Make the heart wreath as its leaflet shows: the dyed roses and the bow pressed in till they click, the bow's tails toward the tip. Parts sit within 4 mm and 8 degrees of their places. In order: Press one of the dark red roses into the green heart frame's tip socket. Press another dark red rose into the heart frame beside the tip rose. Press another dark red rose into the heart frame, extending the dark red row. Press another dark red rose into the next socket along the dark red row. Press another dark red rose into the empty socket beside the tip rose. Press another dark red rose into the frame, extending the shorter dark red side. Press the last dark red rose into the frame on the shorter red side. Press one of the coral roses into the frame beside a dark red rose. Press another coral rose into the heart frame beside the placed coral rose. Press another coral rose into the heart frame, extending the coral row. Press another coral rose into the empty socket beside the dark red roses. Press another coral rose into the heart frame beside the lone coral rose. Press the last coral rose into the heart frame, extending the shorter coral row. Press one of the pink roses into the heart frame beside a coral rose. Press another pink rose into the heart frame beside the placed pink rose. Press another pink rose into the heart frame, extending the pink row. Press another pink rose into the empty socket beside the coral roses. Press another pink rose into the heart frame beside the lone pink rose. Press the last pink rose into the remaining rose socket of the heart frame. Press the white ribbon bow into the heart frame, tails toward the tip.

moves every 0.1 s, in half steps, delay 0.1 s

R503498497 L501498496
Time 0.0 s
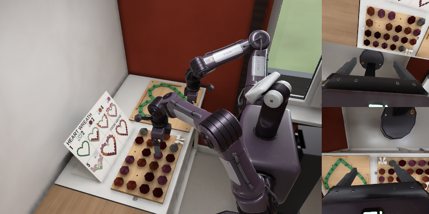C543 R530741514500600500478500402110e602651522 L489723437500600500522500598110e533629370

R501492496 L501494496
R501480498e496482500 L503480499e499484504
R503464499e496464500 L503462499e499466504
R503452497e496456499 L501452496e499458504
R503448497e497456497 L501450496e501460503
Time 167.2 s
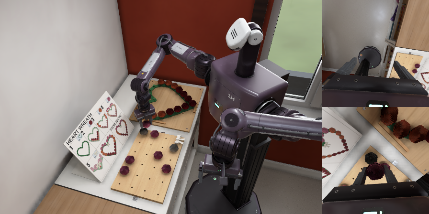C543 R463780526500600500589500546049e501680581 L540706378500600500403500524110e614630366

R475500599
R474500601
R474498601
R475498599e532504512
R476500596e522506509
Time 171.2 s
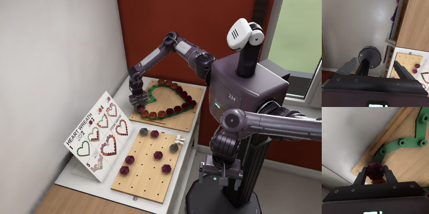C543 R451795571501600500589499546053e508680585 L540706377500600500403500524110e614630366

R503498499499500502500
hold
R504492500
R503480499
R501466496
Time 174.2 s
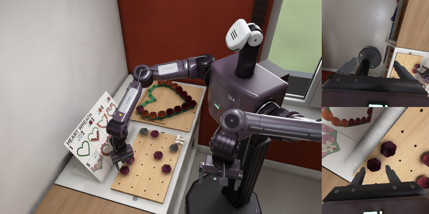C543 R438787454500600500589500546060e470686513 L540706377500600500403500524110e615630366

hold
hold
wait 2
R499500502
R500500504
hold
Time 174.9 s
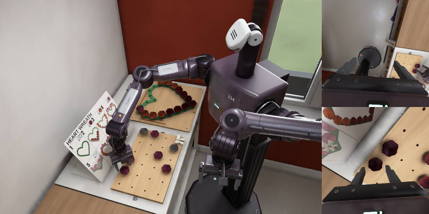C543 R437787454500600500589500546060e470686513 L540706377500600500403500524110e614630366

hold
hold
R501512503
R501526503
R502534501
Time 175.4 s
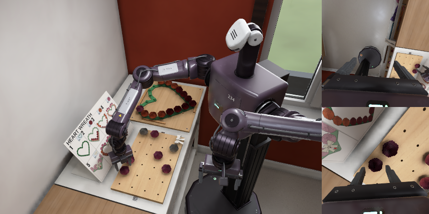C543 R438789454500600500589500546060e470688512 L540706377500600500403500524110e614630366

R502536501
R501530503
R501520503
R501512503
hold
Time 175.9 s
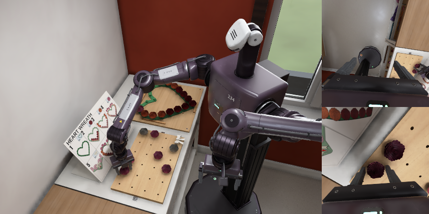C543 R437798454500600500589500546060e471692510 L540706377500600500403500524110e614630366

R502500501
R501500503500500500475
R501498503
hold
hold
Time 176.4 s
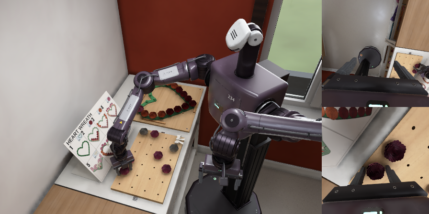C543 R437798454500600500589500546058e471692510 L540706377500600500403500524110e614630366

hold
hold
R502496501
R502484501
R503468503
R504442506
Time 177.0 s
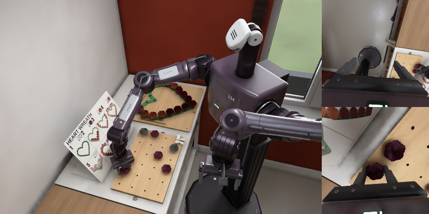C543 R437796454500600500589500546049e470690511 L540706377500600500403500524110e614630366

R509424514
R521434545
R538456575e498472583
R544478592e505478592
R544492598
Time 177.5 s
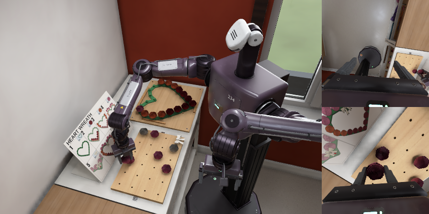C543 R443780465499600500589501546049e470681531 L540706377500600501403500524110e615630366

R539498599
R537500598
R535500599
R530500600
R526500600
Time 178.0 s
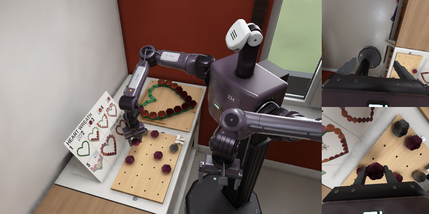C543 R453780493500600500589500546049e480680558 L540706377500600500403500524110e614630366

R523500601
R521500602e558494572
R516498603
R510498602
R507500604
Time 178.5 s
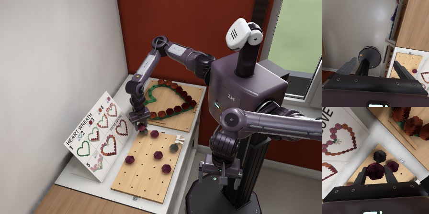C543 R458780521500600500589500546049e498680578 L540706378500600500403500524110e614630366

R504500602
R501500603
R496498604
R493498602
R489498601e537502514
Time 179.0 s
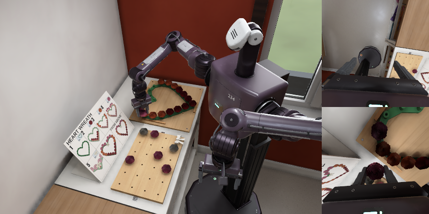C543 R458780550500600500589500546049e514680588 L540706378500600500403500524110e614630366

R487498600e528506511
R483500599e515500506
R482500596e504500501
R483498577
R487498557
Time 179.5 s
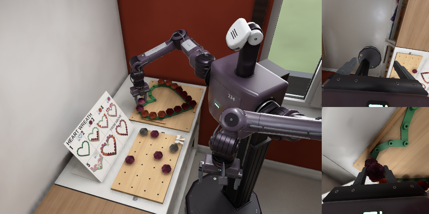C543 R453781578501600500589500546049e519680590 L540706378500600500403500524110e614630366

R492498533
R498498516
R501498509
hold
R502498501
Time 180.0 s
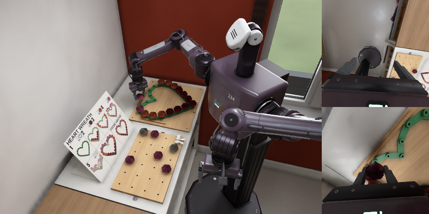C543 R451781585500600500589500546049e518680590 L540706377500600500403500524110e614630366

hold
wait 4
R503496497
hold
hold
hold
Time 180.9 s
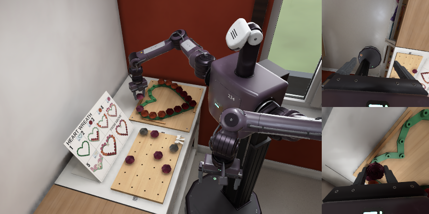C543 R451781585500600500589500546049e518680590 L540706378500600500403500524110e614630366

R503514499
R503530499
R503540499
R504544500
R503536499
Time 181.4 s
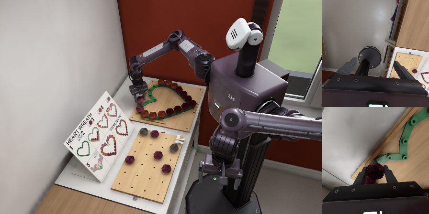C543 R451789585501600500589499546049e514680588 L540706378500600500403500524110e614630366

R502524501
R502518501
R504520500
R503520499
R503518499
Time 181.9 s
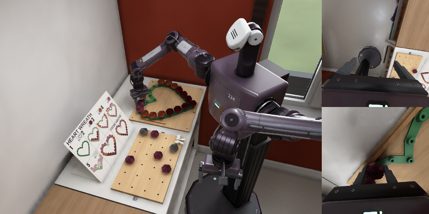C543 R451795585500600500589499546049e510680586 L540706377500600500403500524110e614630366

hold
R503518499
hold
hold
R503508499500500500510
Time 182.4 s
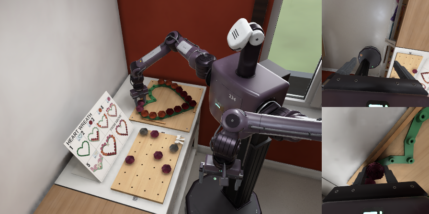C543 R451795585500600500589500546049e510680586 L540706377500600500403500524110e614630366

R503500499500500500511
R503498499
hold
hold
R503492499499500502500
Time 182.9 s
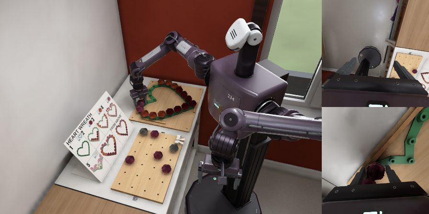C543 R451795585501600501589499546060e510680586 L539706378500600500403500524110e614630366

R501482498
R501468496
R506446490
R510430478500498500500
R521448446500486500500
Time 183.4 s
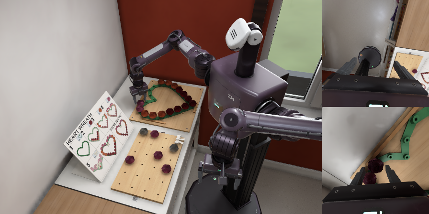C543 R452784582500600500589500547060e517679589 L539706378500600500403500524110e614630366

R531474415500474500500e516504504
R533490403500468500500e504506501
R532496401500466500500e491502496
R536500402499466497500e481502493
R536500402498466499500
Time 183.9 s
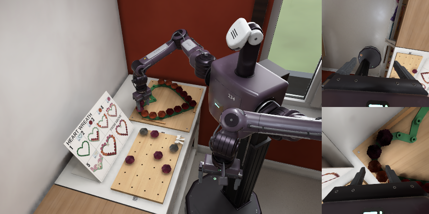C543 R460781557500600500571500570060e518680590 L539706377500600500403500524110e614630366

R536498402500466500500
R534498402500464500500
R534500402500464500500
R534500402498466499500
R536500402498466499500
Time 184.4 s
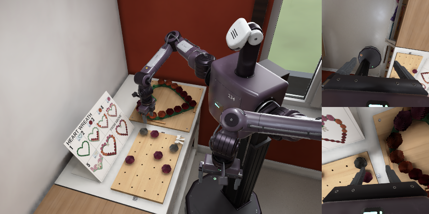C543 R469781529500600500544500590060e506680584 L540706377500600500403500524110e614630366

R535502404500466500500
R533502403500464500500
R534502402500464500500
R534504402500466500500e424504424
R536504402498466499500e430502415
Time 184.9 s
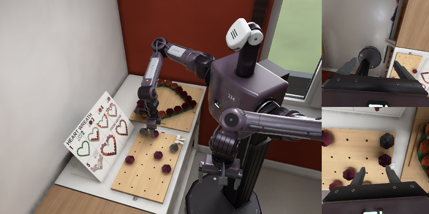C543 R478782502500600501511499599060e487682568 L540706377500600500403500524110e614630366

R533504403498466499500
R533506403500466500500
R533506403499464502500
R533508403499464502500
R534510406500466500500e470510390
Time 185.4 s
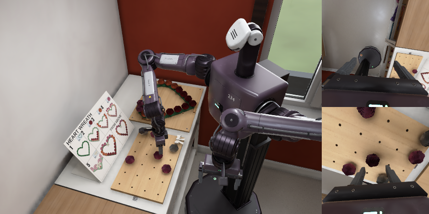C543 R486784475500600501477499597060e472685540 L540706377500600500403500524110e614630366

R533510410498468499500
R527508425498472499500
R522506444500480500500
R513504466500488500500
R506502485498494499500
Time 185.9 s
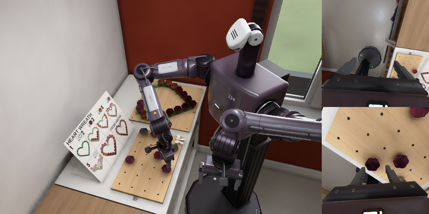C543 R493787456500600501455499590060e470688519 L540706377500600500403500524110e614630366

R502500494
R503500499500498500500
hold
hold
hold
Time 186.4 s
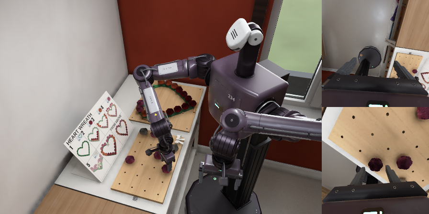C543 R493787455500600501454500589060e470688518 L540706377500600500403500524110e614630366

hold
R500500504
R498500506
hold
hold
hold
